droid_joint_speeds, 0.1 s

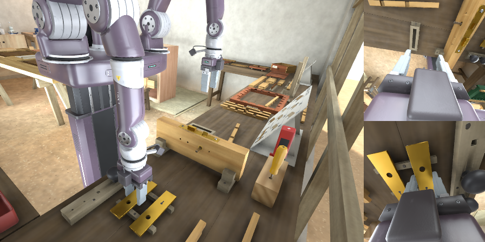R joints 2 39 78 61 -14 3 103, 333 -202 28, 0 -1 -100, -100 1 0, 41. L joints 11 16 21 130 0 12 -12, 321 240 277, 1 0 -100, -1 -100 0, 68. Torso joints 856. Base. Camera 655 -482 504, -48 75 -45, 82 56 7

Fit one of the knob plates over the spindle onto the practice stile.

[-0.01, -0.25, -0.01, 0.25, 0.04, 0.02, -0.03, 0.67, 0.00, 0.00, 0.00, 0.00, 0.00, -0.01, -0.01, 0.28, 0.001, 0.000, 0.000, 0.00]
